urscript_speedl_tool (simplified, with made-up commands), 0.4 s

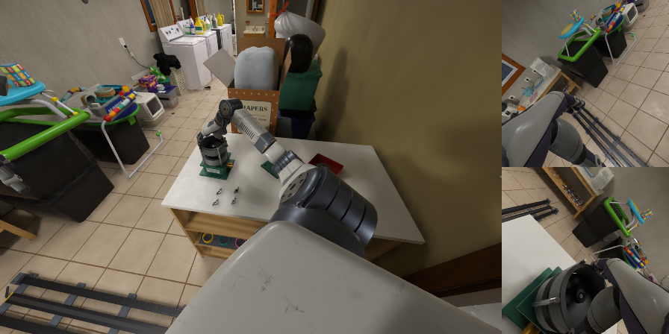R -179 496 634, 1 99 16, -100 0 7, 96, tips 16 -15 121, 20 113 120, 4 111 124, -13 106 122, -28 104 102. L -487 255 225, 0 100 0, 85 0 -52, 96, tips 15 12 123, 21 -106 124, 4 -106 125, -13 -107 122, -28 -104 102. Base. Head -58 46. Camera 660, 0 72 70, 100 0 0

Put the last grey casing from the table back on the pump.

right: speedl(in_tool([0.009, 0.000, 0.045, 0.00, 0.00, 0.00]), a=5)
right: rq_move(0)
right: set_thumb([0.000, 0.000, 0.000])
right: set_index([0.000, 0.000, 0.000])
right: set_middle([0.000, 0.000, 0.000])
right: set_ring([0.000, 0.000, 0.000])
right: set_little([0.000, 0.000, 0.000])
left: speedl(in_tool([0.000, 0.000, 0.000, 0.00, 0.00, 0.00]), a=5)
left: rq_move(0)
left: set_thumb([0.000, 0.000, 0.000])
left: set_index([0.000, 0.000, 0.000])
left: set_middle([0.000, 0.000, 0.000])
left: set_ring([0.000, 0.000, 0.000])
left: set_little([0.000, 0.000, 0.000])
set_base([0.000, 0.000, 0.000])
set_head([0.00, 0.00])
